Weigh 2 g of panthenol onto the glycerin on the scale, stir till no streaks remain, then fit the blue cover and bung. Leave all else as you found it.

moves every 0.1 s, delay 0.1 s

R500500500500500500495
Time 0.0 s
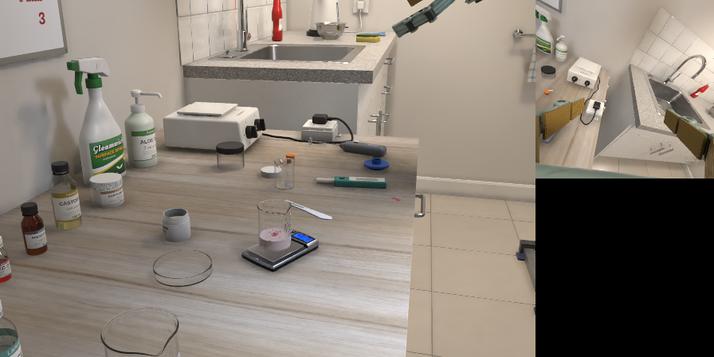C520 R587518605429550550536465586176e662361540

R494503492499498498500
R484506480498496495487
R475509468498494493500
R469511460497493491488
R467512457497492490500
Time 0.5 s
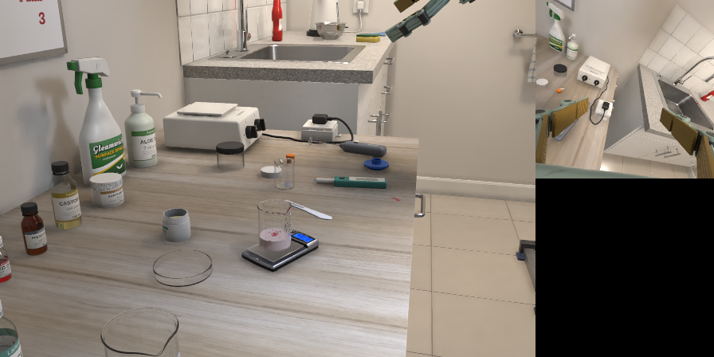C520 R577522593430557543526465590156e656360533

R466512457497491489492
R467513457497491489500
R466513457498491489492
R466512456498490490500
R466512456498490490492
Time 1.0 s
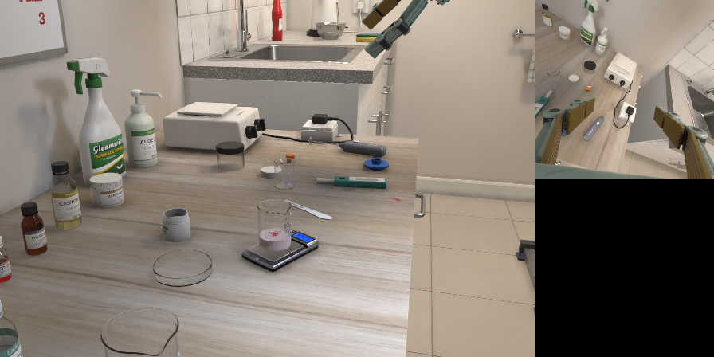C520 R558529571437571530505465594140e644358518

R467512457499491490500
R466512457500491490493
R467513457500491490500
R467513457500491491492
R466513457500492491500
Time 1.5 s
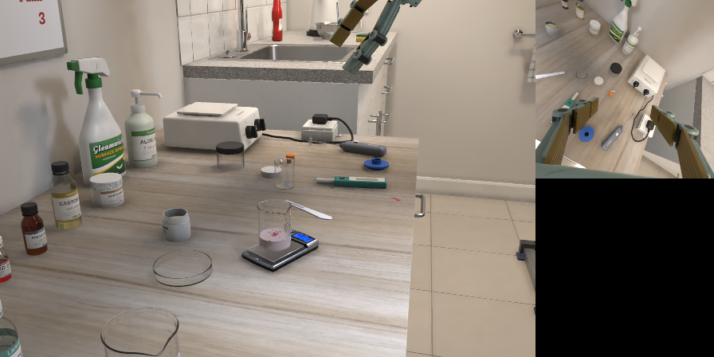C520 R540535549447582521484466593117e631360505

R467512457500492491492
R470511461501493492500
R476510469501494494500
R480509474501495495500
R482508475501495496492
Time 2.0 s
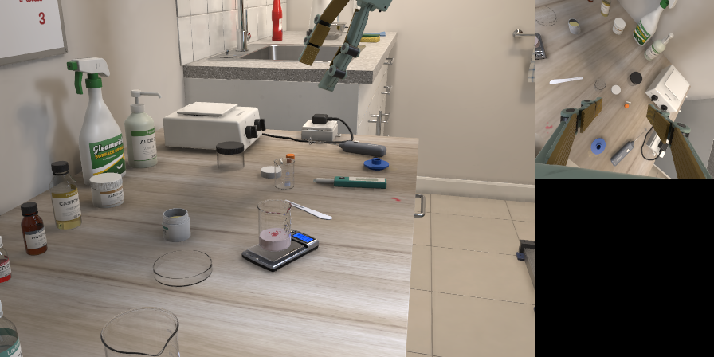C520 R525540532458589517469469590109e619365494

R485508477501496497500
R487506482501497498500
R489504486500498498500
R489505484500498498500
R489505485501498498500
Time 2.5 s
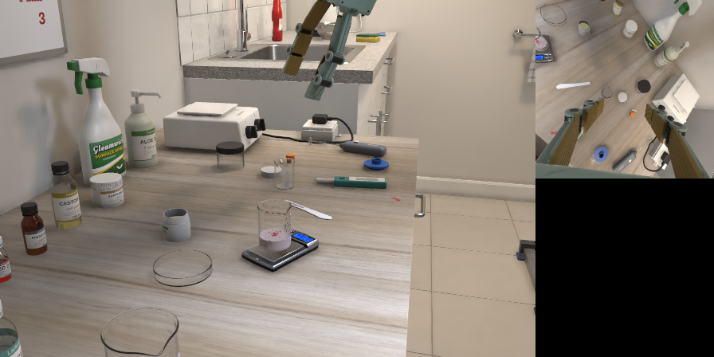C520 R518543522462591516463469588101e613368488

R485507480502497496493
R476511469502496494500
R468513461502495493485
R466513458501494494500
R467513459499495496493
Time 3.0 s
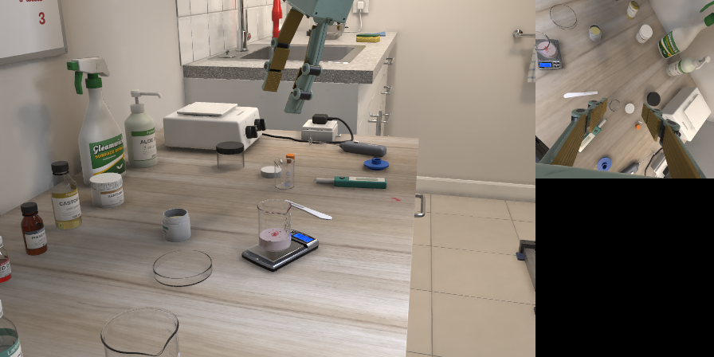C520 R504549506471594516453472584086e601377478

R470513461494496498500
R471513463491496501494
R471513464488495503500
R471513462487495504500
R470514463487495504500
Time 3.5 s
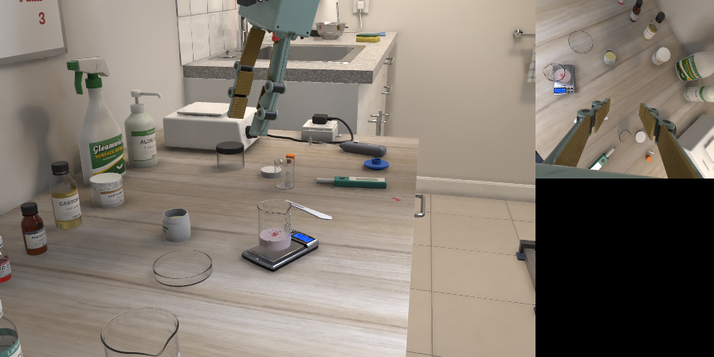C520 R488556486472596501447484583073e591388474

R470514463486495505500
R469515463486495507500
R470516464486496508500
R471517465487496508500
R472521468487497509500
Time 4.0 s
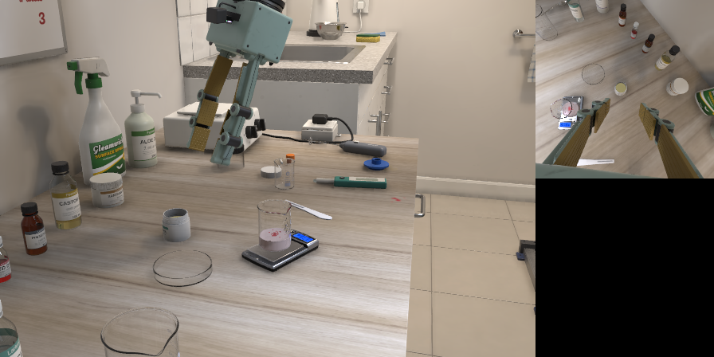C520 R472564467464591479441496581072e582401474

R476524473489498509500
R484526484492499507500
R492523494494500505500
R498514501
hold
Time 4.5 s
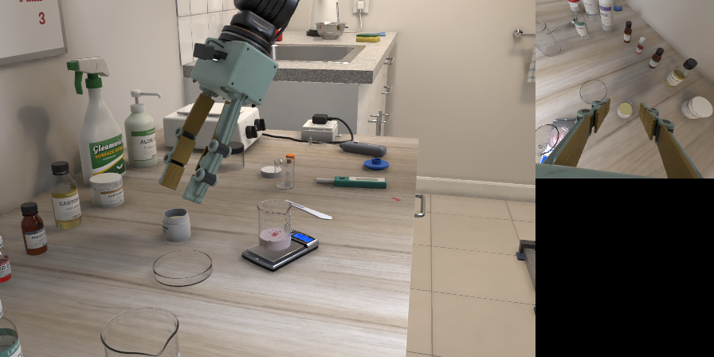C520 R465576458457584467440500580073e575413475

hold
R500501501500500500500
hold
hold
R495509497
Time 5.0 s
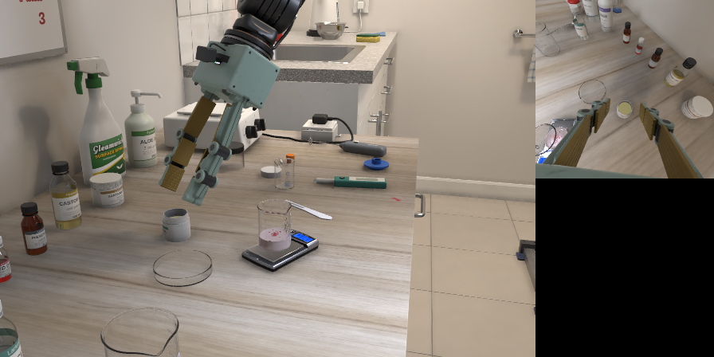C520 R465576459457584467440500580073e575413476

R490518494
R491528494
R496527498
R499525501
R499521501
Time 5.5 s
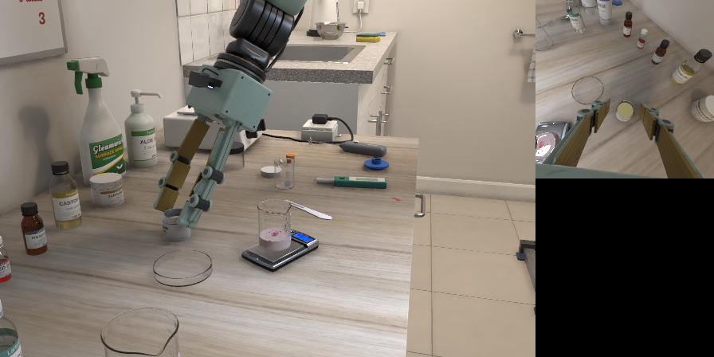C520 R462588457457584467439500580073e569423475

R500511501
R500503500
hold
R500500500500500500467
hold
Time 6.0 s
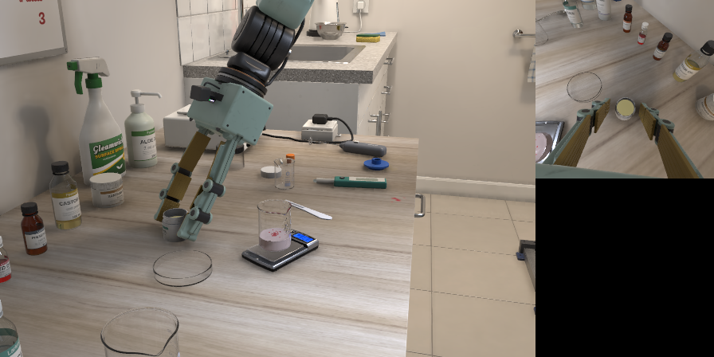C520 R462591457457584467440500580073e569426475

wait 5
R500500500500500500493
R500500500500500500504
hold
hold
hold
hold
R500488500
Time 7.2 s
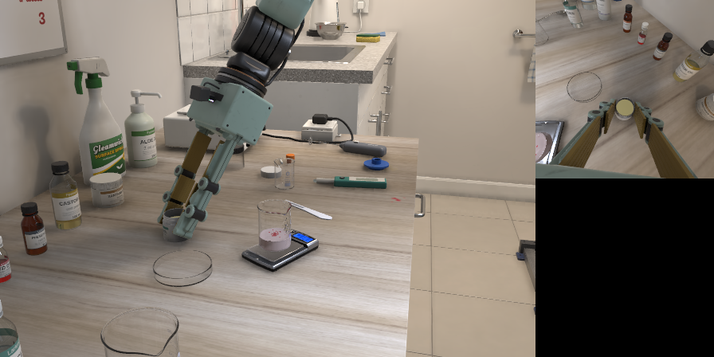C520 R462591457457584467440500580044e569426475

R502474500499500502500
R510463497497499504500
R519462493494499506500
R528465488492498507500
R535468484492498508500
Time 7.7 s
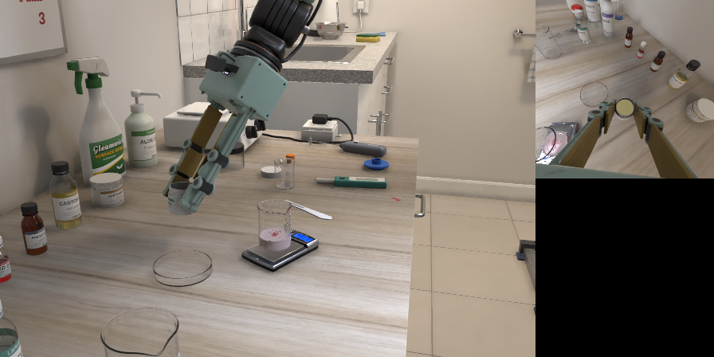C520 R469574454449577462440499580044e576411476

R538473481492497508500
R541476480491497508500
R542478480491497507500
R543481479491497507500
R543490479491497507500
